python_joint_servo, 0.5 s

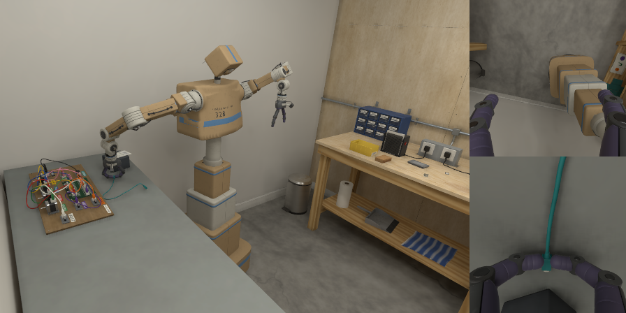R joints -35 84 -111 83 44 10 -142, -253 -564 2, -23 17 -96, -59 -81 0, 7, tips 0 -13 129, 0 11 130. L joints 130 40 -104 123 -83 32 -99, 313 262 295, 0 0 -100, 0 -100 0, 126, tips 0 75 146, 0 -74 147. Torso joints 632. Base. Camera 1184 -1415 814, -54 75 -38, 80 60 6
right.servo_j([-0.618, 1.467, -1.942, 1.441, 0.764, 0.167, -2.480])
right.gripper.move(0.007)
right.move_thumb(0.000, -0.013, 0.129)
right.move_index(0.000, 0.011, 0.130)
left.servo_j([2.269, 0.702, -1.823, 2.154, -1.457, 0.552, -1.723])
left.gripper.move(0.126)
left.move_thumb(0.000, 0.075, 0.146)
left.move_index(0.000, -0.074, 0.147)
torso.move(0.632)
base.move(0.000, 0.000, 0.000)

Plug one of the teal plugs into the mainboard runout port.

right.servo_j([-0.632, 1.501, -1.951, 1.482, 0.780, 0.162, -2.490])
right.gripper.move(0.000)
right.move_thumb(0.000, 0.003, 0.119)
right.move_index(0.000, -0.014, 0.112)
